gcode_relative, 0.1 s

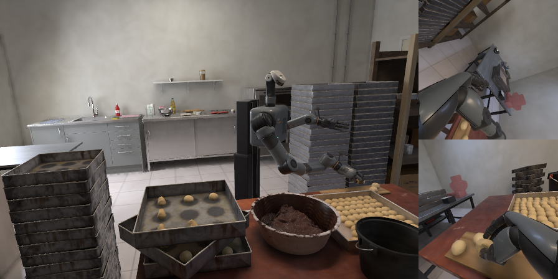R 583 151 78, 55 49 -68, 72 -69 9, 21, tips 17 28 124, 25 65 125, 6 66 124, -13 41 63. L 436 353 386, 87 -50 2, -47 -80 37, 96, tips 17 13 122, 29 -106 123, 6 -107 125, -18 -107 121. Base. Camera 658 -1586 722, -56 80 -23, 83 56 -4

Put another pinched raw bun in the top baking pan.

T1 G91 G1 X-1.7 Y-8.0 Z1.9 A0.2 B-0.1 C-0.5 S18.2
T1 M100 (ring) 0.1 -0.1 1.3
